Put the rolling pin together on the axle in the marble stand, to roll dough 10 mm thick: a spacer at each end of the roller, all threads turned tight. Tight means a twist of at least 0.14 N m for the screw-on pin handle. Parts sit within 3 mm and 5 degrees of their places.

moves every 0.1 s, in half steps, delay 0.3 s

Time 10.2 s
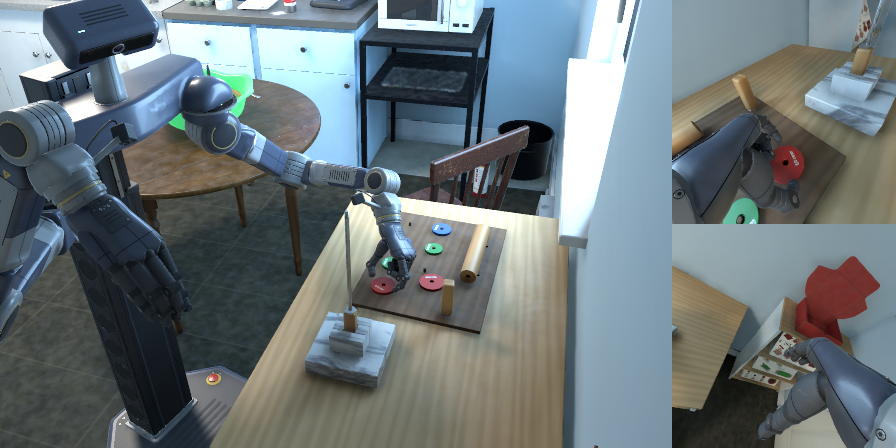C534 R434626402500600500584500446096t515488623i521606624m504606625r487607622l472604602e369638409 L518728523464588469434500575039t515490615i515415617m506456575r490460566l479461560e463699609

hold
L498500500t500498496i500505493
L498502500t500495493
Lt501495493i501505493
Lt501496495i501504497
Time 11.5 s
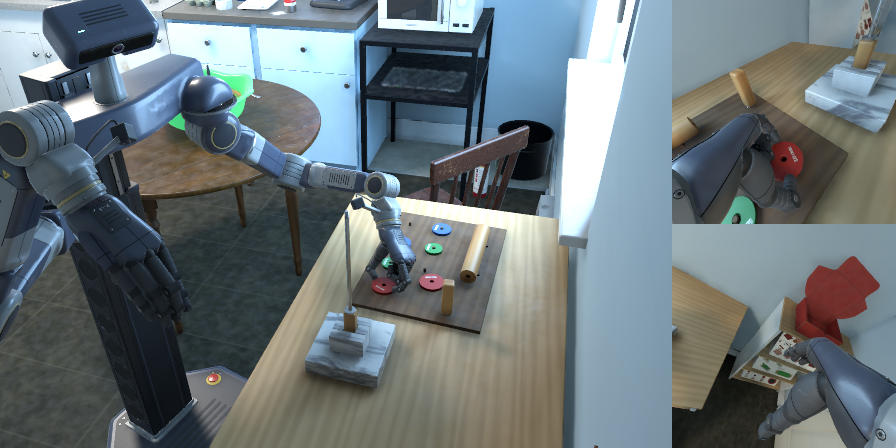C534 R434626402500600500584500446096t515488623i521606624m504606625r487607622l472604602e369638409 L518729523465588469434500575032t516485608i516420609m506456571r490460562l479461556e462699609

Lm500500497r500500497l500500498
hold
Lm500500497r500499497l500499498
L498496502
L498488502m500500497l500499498e506492506
L498472500e511486507
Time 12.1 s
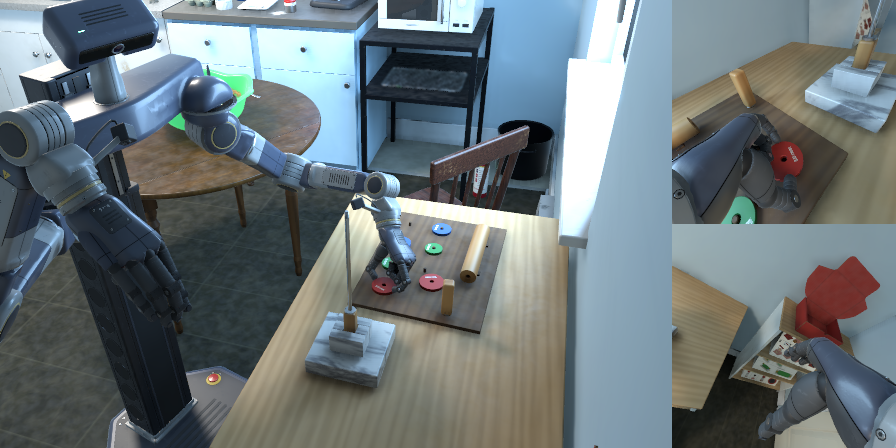C534 R434626402500600500584500446096t515488623i521606624m504606625r487607622l472604602e369638409 L518729523465588469434500575032t516485608i516420609m506456566r490460558l479460553e462699609

L498454496m500499498r499499499l500499499e518482505
L495434484e528474502
L490418471e540464497
L487408461r500498499l500499500e547458492
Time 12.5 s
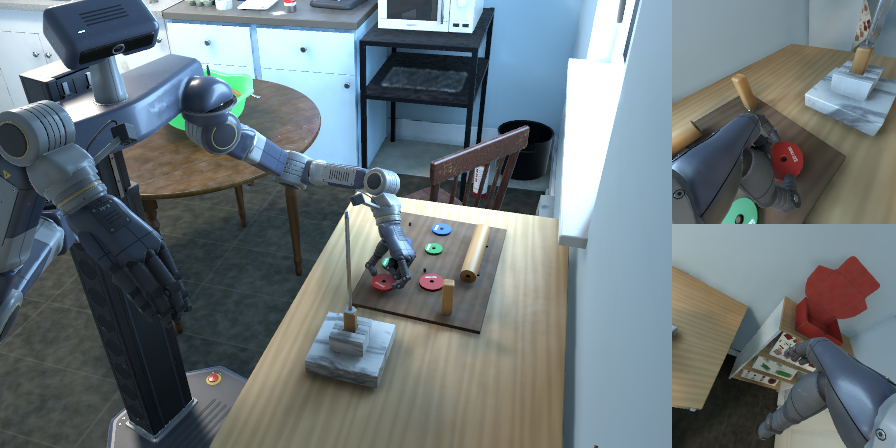C534 R434626402500600500584500446096t515488623i521606624m504606625r487607622l472604602e369638409 L518723522465588469434500575032t516485608i516420609m506456563r490459557l478459551e464697610

L487404457e551454486
L487404457e552450482
L485406459e550448478
L485406459e550444474
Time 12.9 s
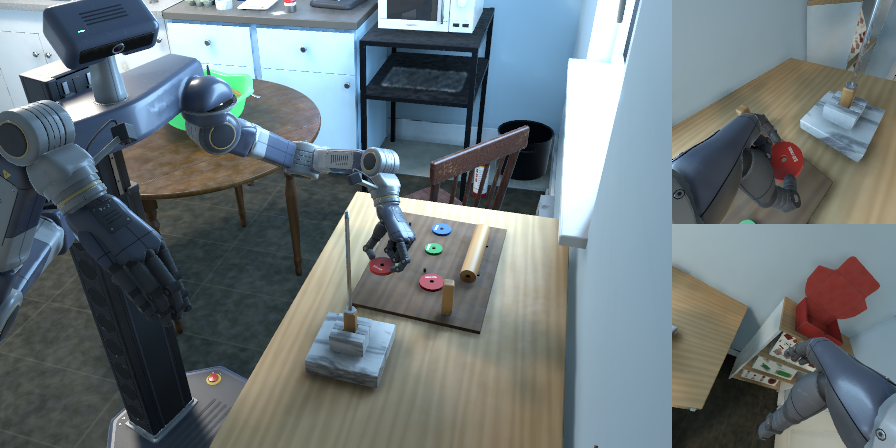C534 R434626402500600500584500446096t515488623i521606624m504606625r487607622l472604602e369638409 L516704514465588469434500575032t516485608i516420609m506455563r490457556l478458551e474688609

L487406457e549442470
L487404457e545440465
L487404457e541436461
L487406457e537432459
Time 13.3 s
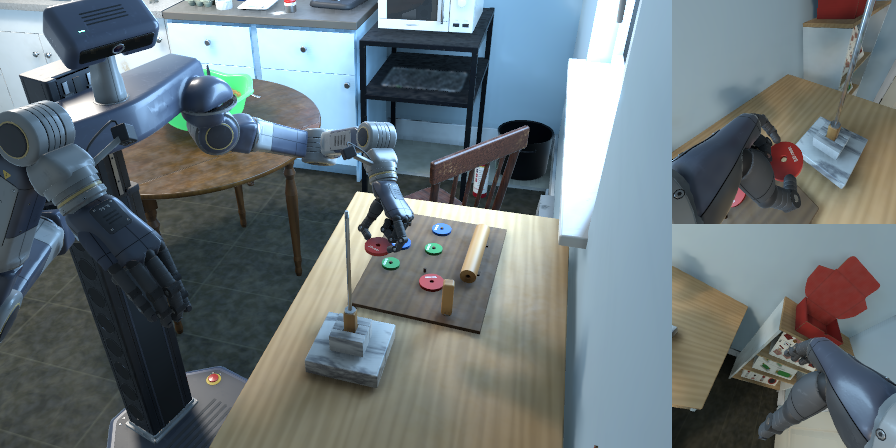C534 R434626402500600500584500446096t515488623i521606624m504606625r487607622l472604602e369638409 L514684505465588469434500575032t516485608i516420609m506455563r490457556l478458551e485675603

L487406459e534430454
L485406459e528432452
L485406457e522432450
L487410457e518430447
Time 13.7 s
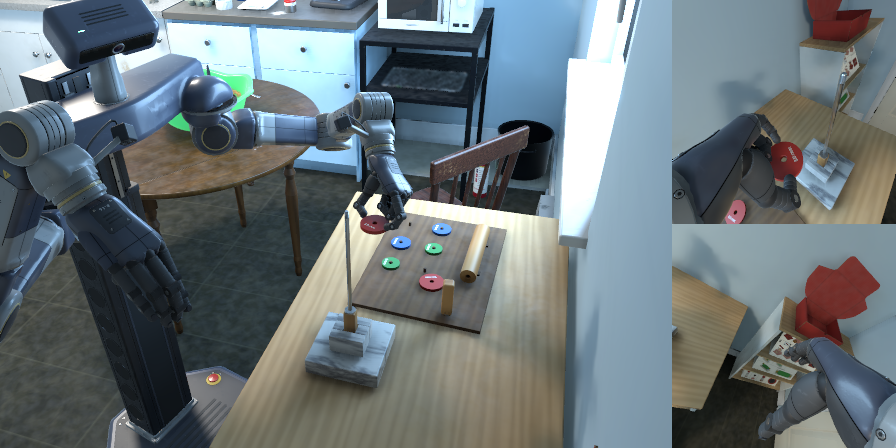C534 R434626401500600500584500446096t515488623i521606624m504606625r487607622l472604602e369638409 L511663495465588469434500575032t516485608i516420609m506455563r490457556l478458551e493660594

L487418459
L489436465
L490458473498500500500
L495480488
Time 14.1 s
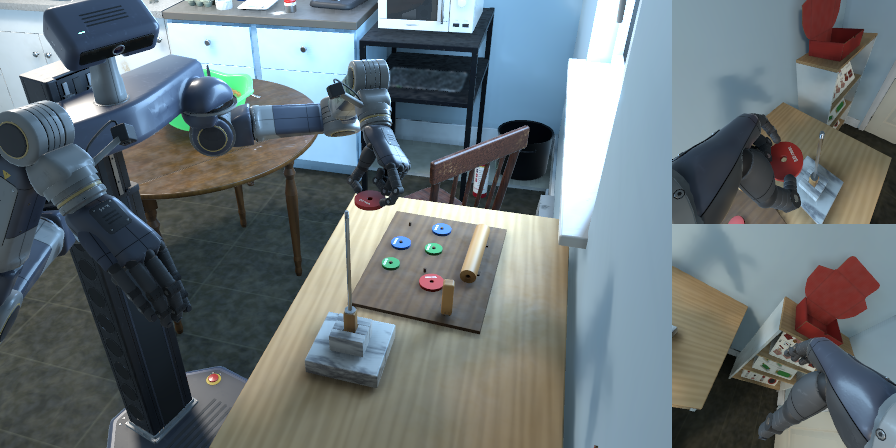C534 R434626401500600500584500446096t515488623i521606624m504606625r487607622l472604602e369638409 L508643485465588469434499575032t516485608i516420609m506455563r490457556l478458551e497645583

hold
hold
hold
hold
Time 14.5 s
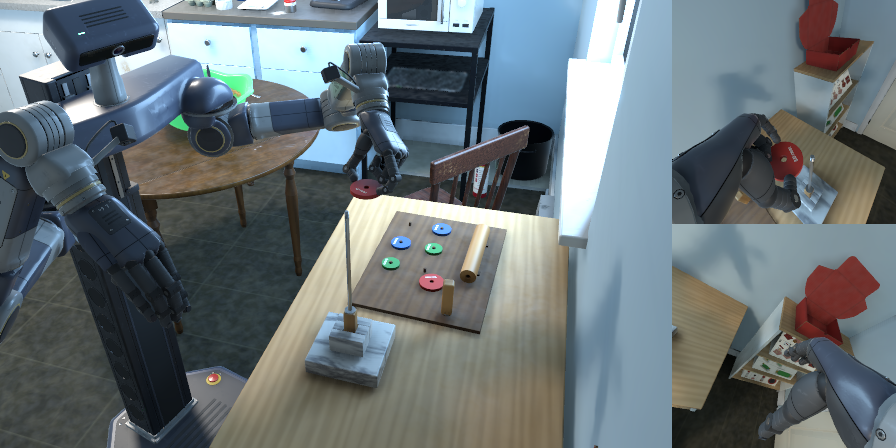C534 R434626401500600500584500446096t515488623i521606624m504606625r487607622l472604602e369638409 L507638481465588469434500575032t516485608i516420609m506455563r490457556l478458551e497641579

hold
L485500493
L471502484500500498500
L460504475502500498500
L456506472502500498500e501490482
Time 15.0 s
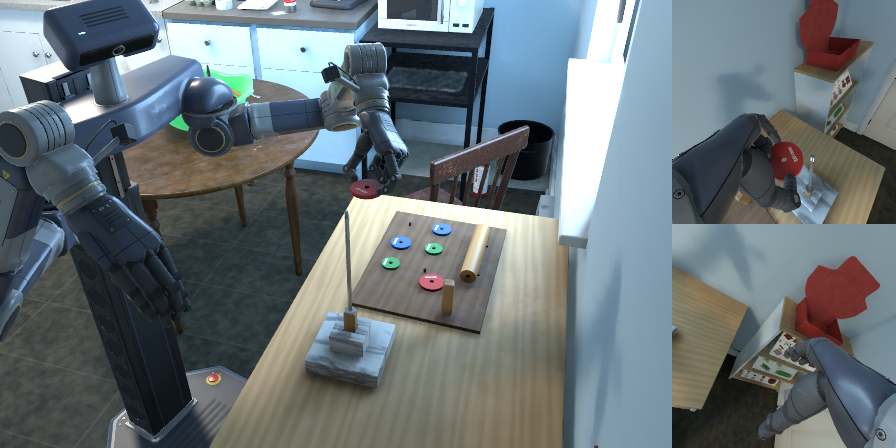C534 R434626401500600500584500446096t515488623i521606624m504606625r487607622l472604602e369638409 L507638481465588469434500575032t516485608i516420609m506455563r490457556l478458551e497641578

L467514481e501496492
L483520493500500498500
L494516500
hold
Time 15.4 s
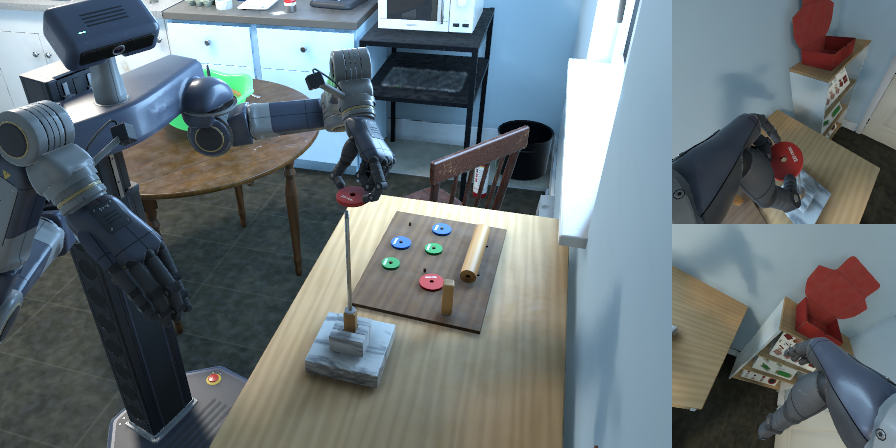C534 R434625401500600500584500446096t515488623i521606624m504606625r487607622l472604602e368638409 L499639475466589470434500575032t516485608i516420609m506455563r490457556l478458551e498640576

Lt499491498
hold
L498498504
hold
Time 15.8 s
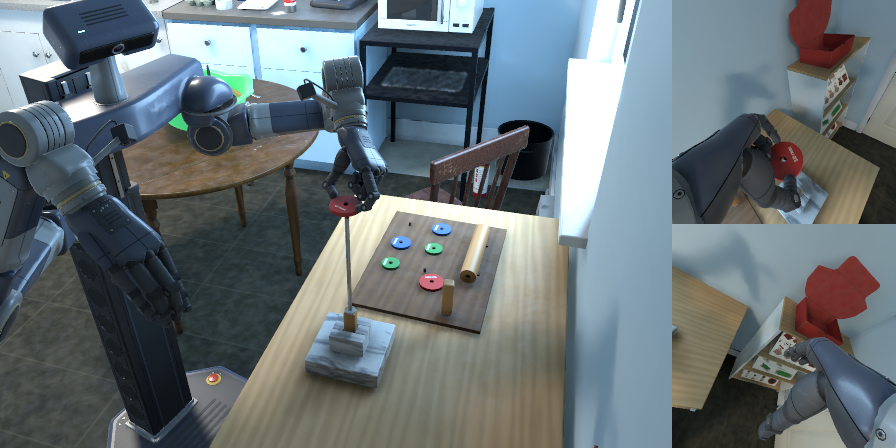C534 R434626401500600500584500446096t515488623i521606624m504606625r487607622l472604602e369638409 L498642475466589470434500575032t516485608i516420609m506455563r490457556l478458551e498641576

L500500504
L498508504
L498514504
hold
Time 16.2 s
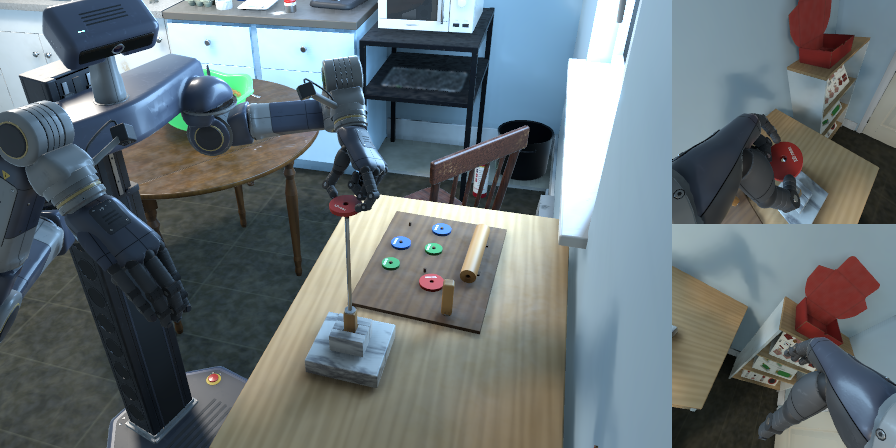C534 R434626401500600500584500446096t515488623i521606624m504606625r487607622l472604602e369638409 L498642475466589470434500575032t515485608i515420609m506455563r490457556l478458551e498641576

hold
hold
L500528502
L500552502
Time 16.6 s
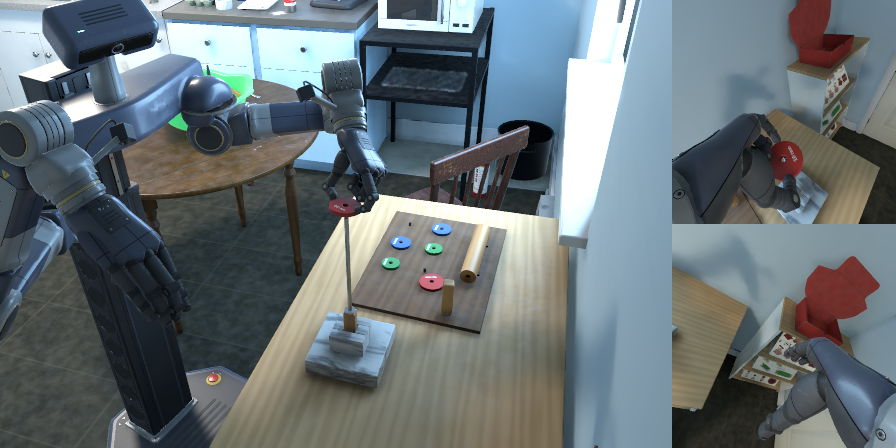C534 R433626402500600500584500446096t515488623i521606624m504606625r487607622l472604602e369638409 L498643475467589469434501575032t516485608i516420609m506455563r490457556l478458551e498642576

L500576502
L498586502e497554516
L498594502e494552524
L498596502
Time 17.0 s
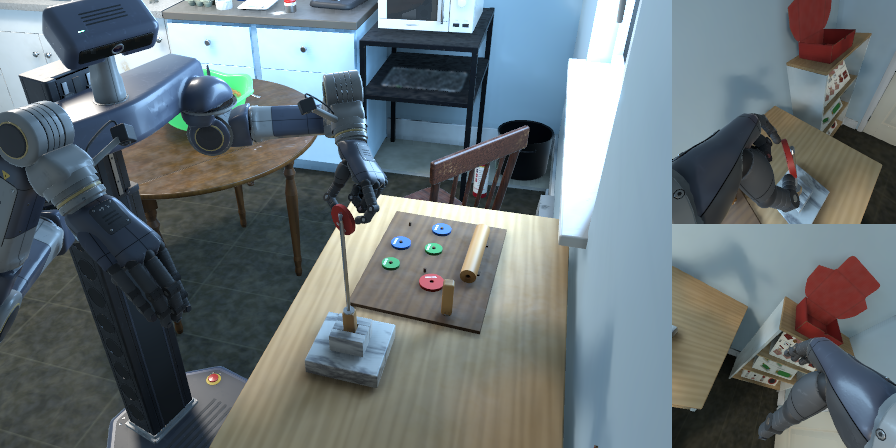C534 R434626401500600500584500446096t515488623i521606624m504606625r487607622l472604602e369638409 L498653475466589470434500575031t515484608i516421609m506455563r490457556l478458551e498649578

L496596502
L496598502
L494598500e483556513
L492594497502500500500e483550511
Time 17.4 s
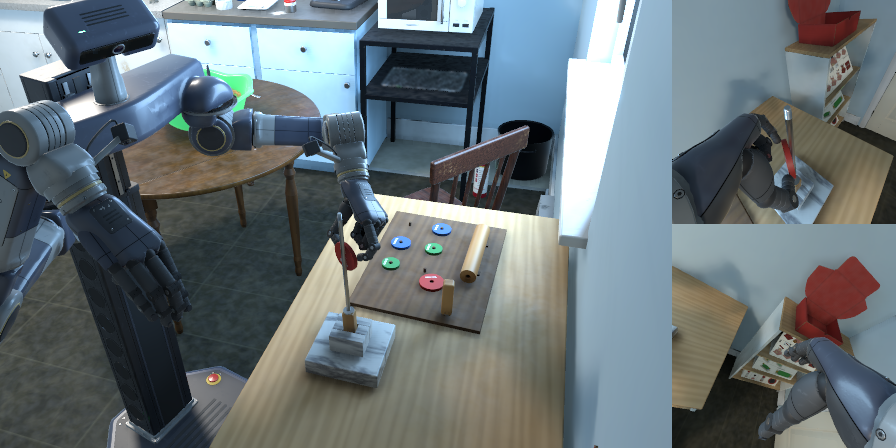C534 R434626402500600500584500446096t515488623i521606624m504606625r487607622l472604602e369638409 L498674475466589470434500575031t513484608i516421609m506455563r490457556l478458551e496662583

L492578497t504492499e486542505
L490562497e488534503
L490546497
L490544497
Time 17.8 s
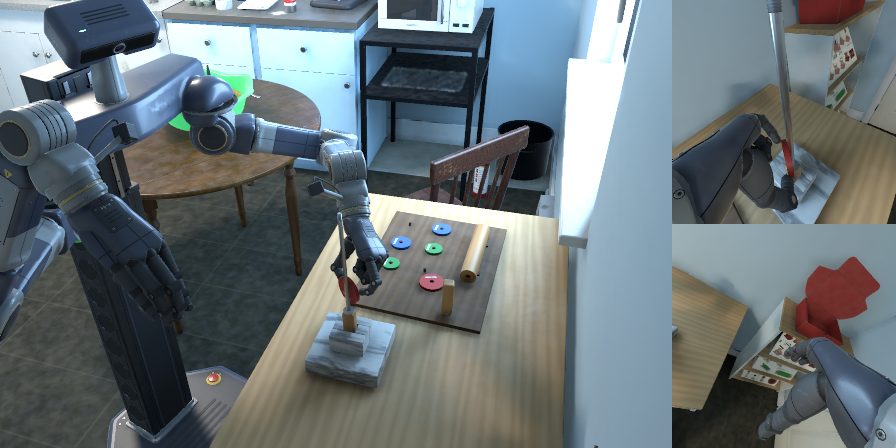C534 R434626402500600500584500446096t515488623i521606624m504606625r487607622l472604602e369638409 L499694476466589470433500574031t513484608i516421609m506455563r490457556l478458551e492673586

L492524495
L498506498t501493498i501507498
Lt501494498
Li501505498
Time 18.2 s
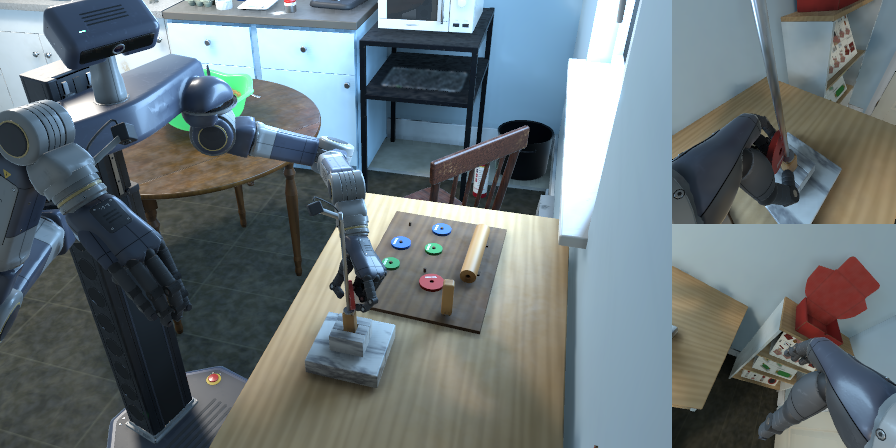C534 R434626401500600500584500446096t515488623i521606624m504606625r487607622l472604602e368638409 L498702475466589470434500575020t517477607i517429607m506455562r490457556l478458551e490677586

Lt500496499i501506499
Lt500497499
L498498502t500497499i501506499
Lt501497499i501507498
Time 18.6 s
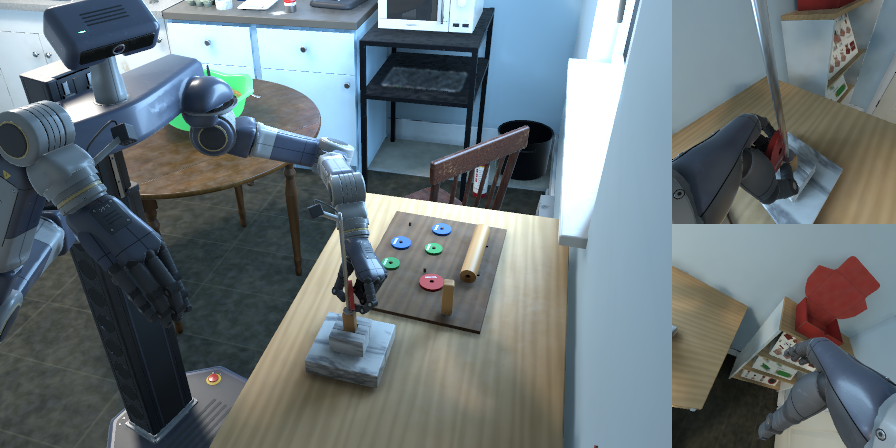C534 R434626401500600500584500446096t515488623i521606624m504606625r487607622l472604602e368638409 L498702475466589470433500575012t517471605i517432606m506455562r490457556l478458551e490677586

Lt501497500
Lt500497500i501507498
Lt500497500
Lt500497499i501507498
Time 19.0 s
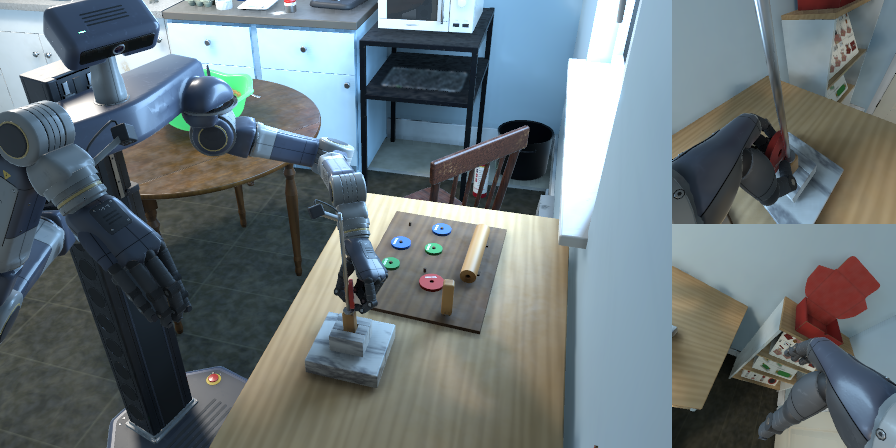C534 R434626401500600500584500446096t515488623i521606624m504606625r487607622l472604602e369638409 L499702475466589470433499575006t518467604i518435606m506455562r490457556l478458551e490677586

hold
L496498502
L498496502t500497499i501507498
Li501507498
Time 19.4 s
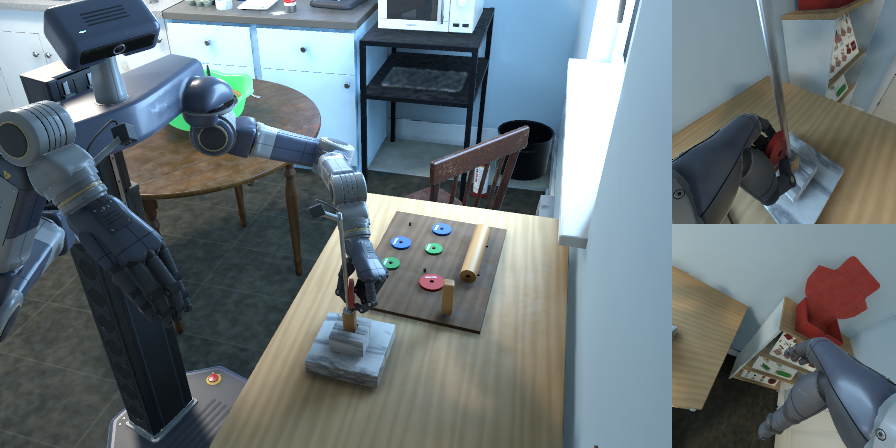C534 R434626401500600500584500446096t515488623i521606624m504606625r487607622l472604602e368638409 L499702475466589470433499575004t518465604i518436606m506455562r490457556l478458551e490677586

L500496504t500496499i501507498
Li501507498
L502496504t500495499
L504496502t500495498i501507497
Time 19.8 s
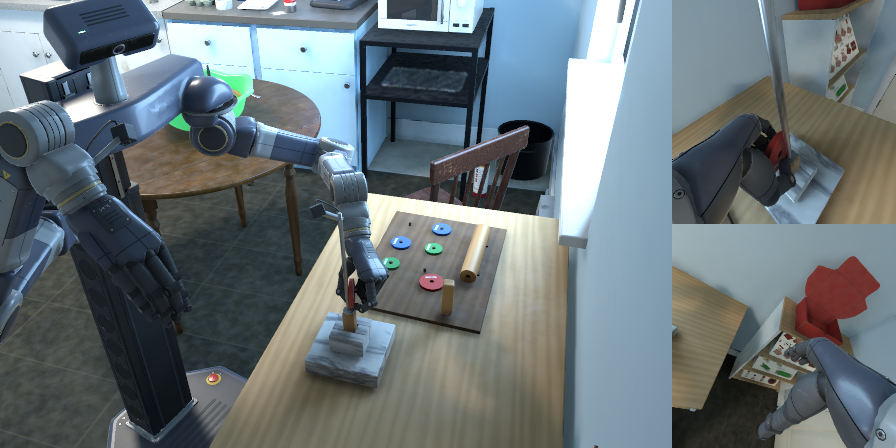C534 R434626401500600500584500446096t515488623i521606624m504606625r487607622l472604602e368638409 L499702475466589470433499575003t518465604i518438607m506455562r490457556l478458551e490677586

L504496502i501507497
L504496502t500495498i501506498
L506498502
L504498504
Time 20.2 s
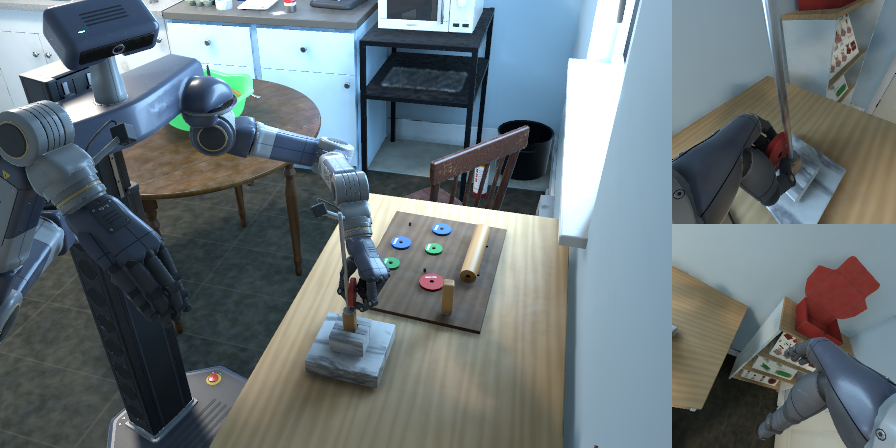C534 R434626401500600500584500446096t515488623i521606624m504606625r487607622l472604602e368638409 L500701475466589471434499575002t518464605i518440607m506455562r490457556l478458551e490677586

Lt500494497i501506497
L500498502
hold
Lt500493497i501506497
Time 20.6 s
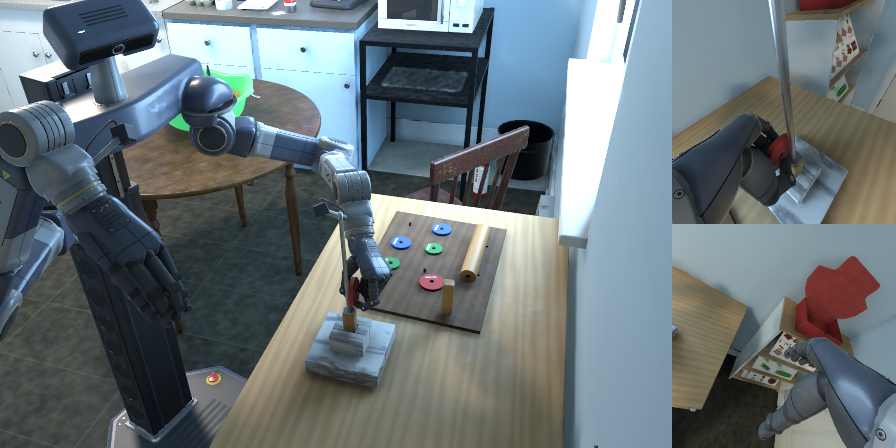C534 R434626401500600500584500446096t515488623i521606624m504606625r487607622l472604602e369638409 L501701476466589471434499575001t518464605i518441607m506455562r490457556l478458551e490677586

L502498502
L508496505i501507497
L513496507
L519494510
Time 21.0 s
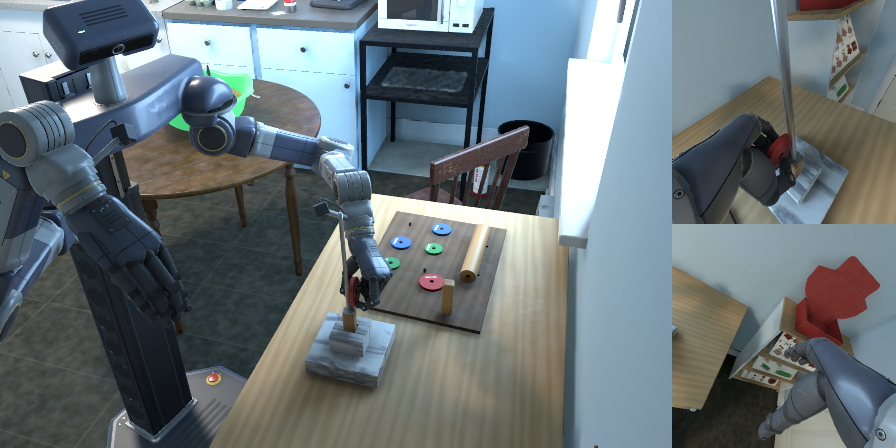C534 R434626401500600500584500446096t515488623i521606624m504606625r487607622l472604602e369638409 L501701475466589471434499575001t518464605i518441607m506455562r490457556l478458551e491677586

L523494516
L532496529
L539500543500500496500
L539512559503498490500e489500541
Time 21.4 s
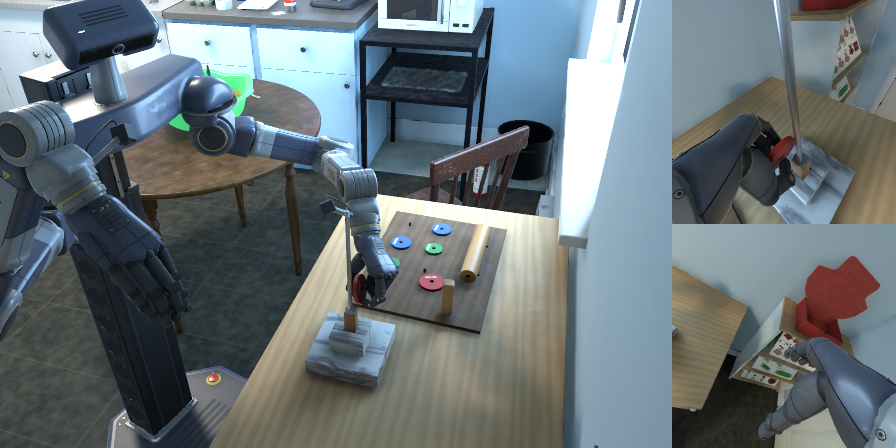C534 R434626401500600500584500446096t515488623i521606624m504606625r487607622l472604602e369638409 L505700477466589471434500575001t518464606i518442607m506455562r490457556l478458551e490676587

L538524573507498483500e482502553
L536534583510498475500e471512560
L533542587510498473500e463518563
L533548587510498471500e459518559
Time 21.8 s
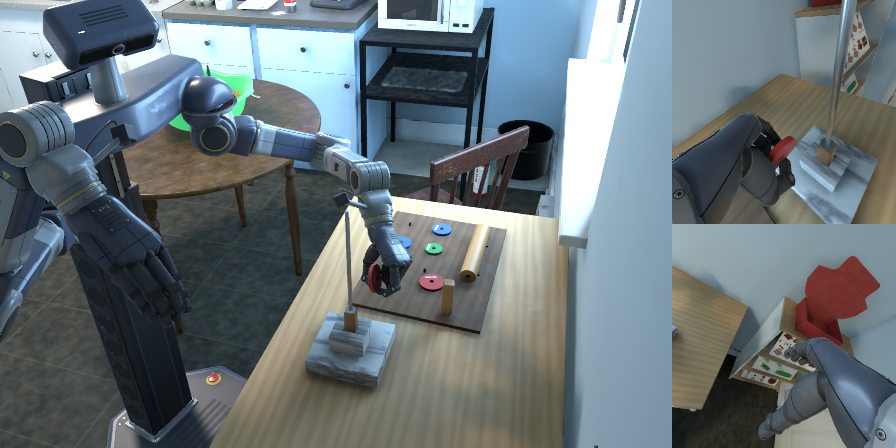C534 R434626401500600500584500446096t515488623i521606624m504606625r487607622l472604602e369638409 L514703489473592473433502574001t518464606i518442607m506455562r490457556l478458551e488677596

L531550585512498471500
L530552579512498471500
L527552568510498473500
L516546547508498479500
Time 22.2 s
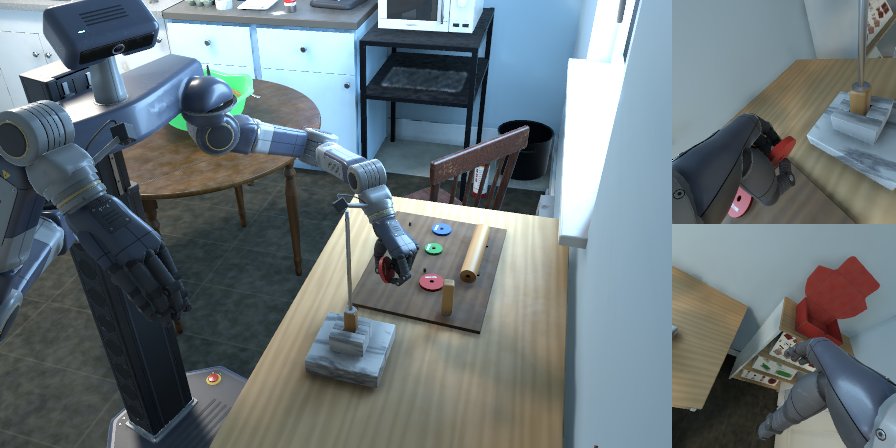C534 R434626402500600500584500446096t515488623i521606624m504606625r487607622l472604602e369638409 L523714509494598480433511574001t518464606i518442607m506455562r490457556l478458551e478681610

L508534529507498487500e479512514
L503516512
L500504504500500498500
L498500502500500498500
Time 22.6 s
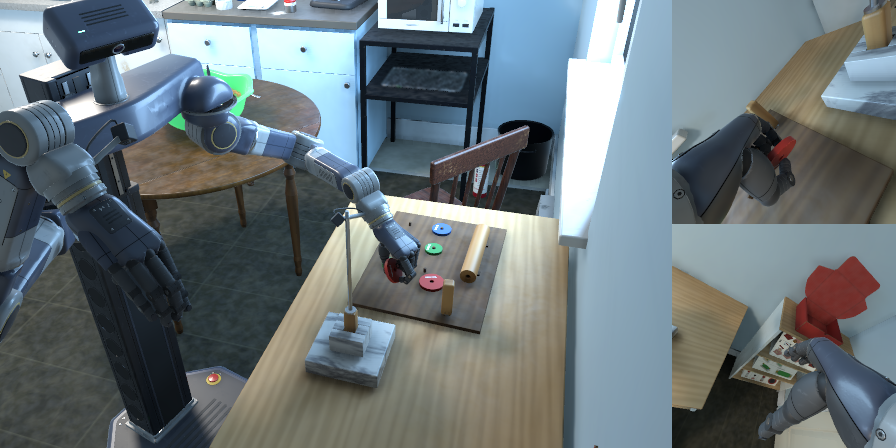C534 R434626402500600500584500446096t515488623i521606624m504606625r487607622l472604602e369638409 L528724520511599486434517574001t518464606i518442607m506455562r490457556l478458551e470686616

L498498502t501492496
hold
L498500500
L500510500
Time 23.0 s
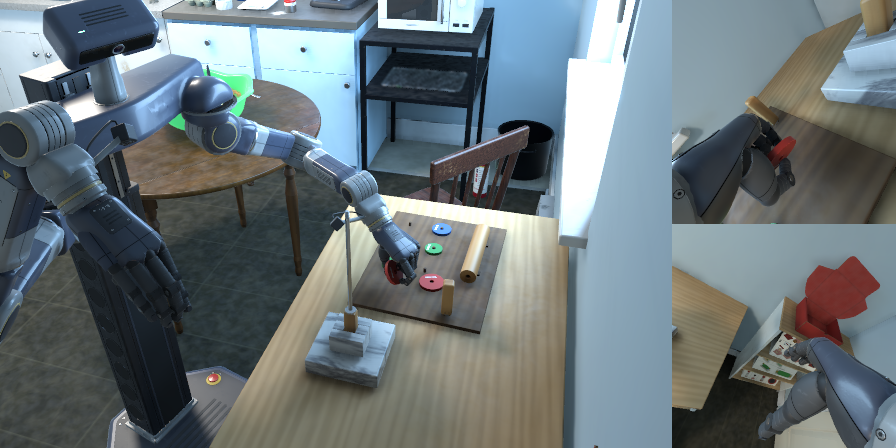C534 R434626402500600500584500446096t515488623i521606624m504606625r487607622l472604602e369638409 L528724520512598487435518574001t518464606i518442607m506455562r490457556l478458551e469687616

L500516502
L498516502
L498514502
L498512502
L500510502
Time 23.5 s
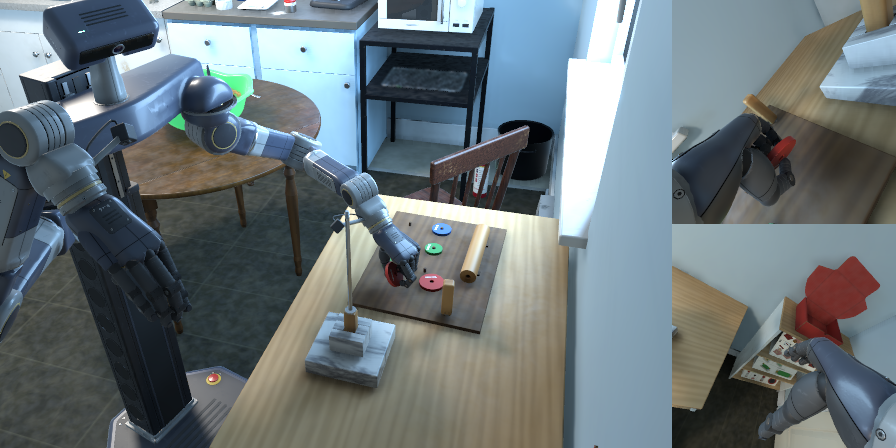C534 R434626401500600500584500446096t515488623i521606624m504606625r487607622l472604602e369638409 L528727520512598487435517574001t518464606i518442607m506455562r490457556l478458551e468688616

L500506500
L498502500
hold
hold
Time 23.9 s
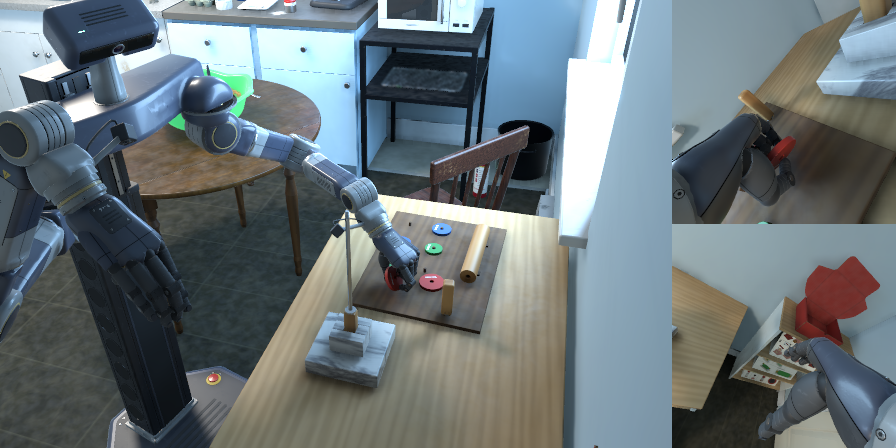C534 R434626402500600500584500446096t515488623i521606624m504606625r487607622l472604602e369638409 L528730520512598487434517574001t518464606i518442607m506455562r490457556l478458551e468689615

L498498502t501493496i501505497
L498498504t500497498i500502499
Lt500501500i500499500
Lt500502500i500498500
L498498502t500503500i500497500
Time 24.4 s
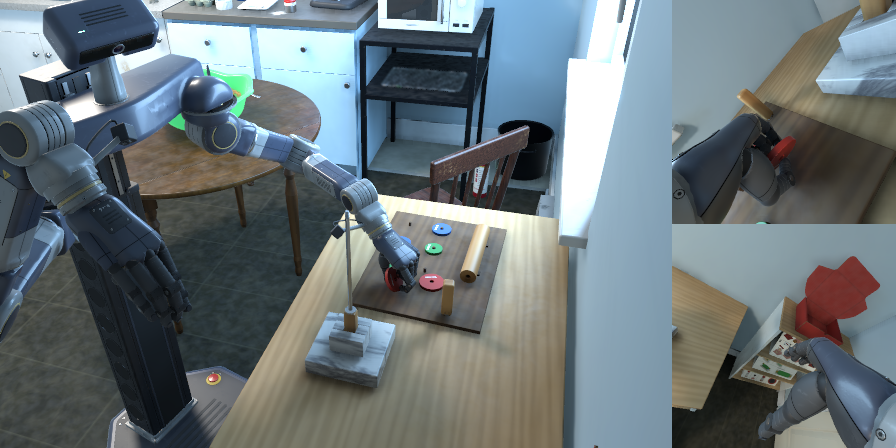C534 R434626402500600500584500446096t515488623i521606624m504606625r487607622l472604602e369638409 L528730520512598487435518574001t518464606i518441607m506455562r490457556l478458551e467689615

L498498504t500504500i499496500
Lt499510500i499491500m500501504r500501502l500501501
L498498504t496517501i498485500m500501506r500502506l501502505
L500498504t497513501m500500507r500501504l500501503
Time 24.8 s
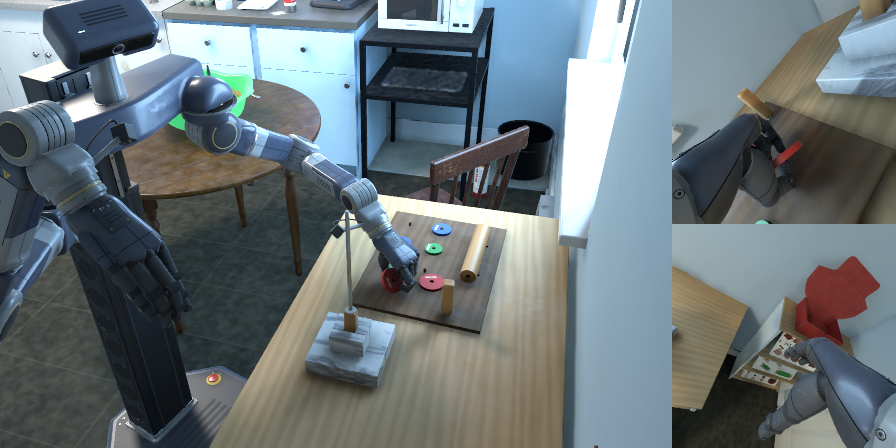C534 R434626401500600500584500446096t515488623i521606624m504606625r487607622l472604602e369638409 L528730521512598487435518574006t518468606i518438607m506455562r490457556l478458551e467689616

L500498504t500507500m500500506r500503504l501502505
L498498504t501502500m500500505r500502504l500500503
L498498504i500499500m500500504
L498498504l500500502
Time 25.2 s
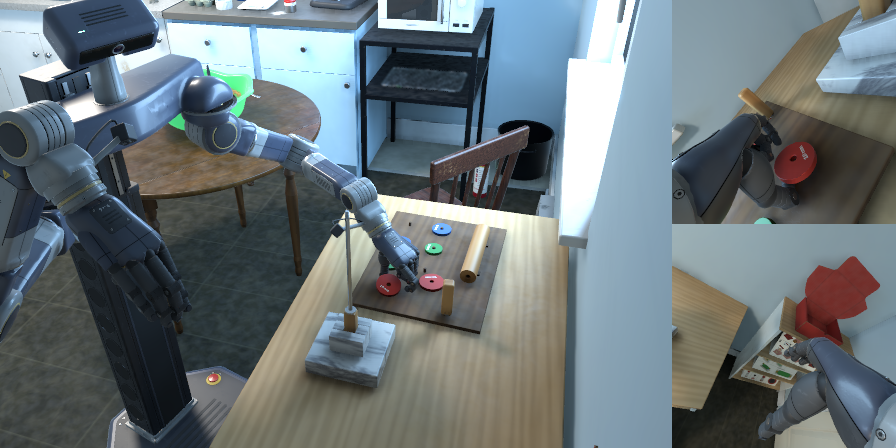C534 R434626402500600500584500446096t515488623i521606624m504606625r487607622l472604602e369638409 L528730521512598487435518574028t515483607i516424608m506456570r490459561l478460555e467689616

Lm500500501r500500502l501501502
hold
Lr500499501
Lr500499501
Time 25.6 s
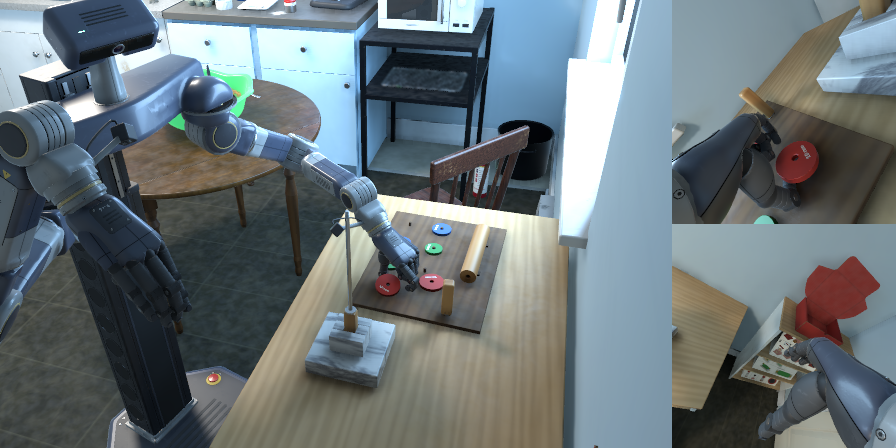C534 R434626402500600500584500446096t515488623i521606624m504606625r487607622l472604602e369638409 L528729522512598487435518574029t516484607i516423607m506456574r490461565l478461559e467689616

hold
L500498502t499503504i499496505
L499496508t499507508i499495508
L499492512t499506508i499494508
L499494514t498507506i500497504
L499496516t497508504
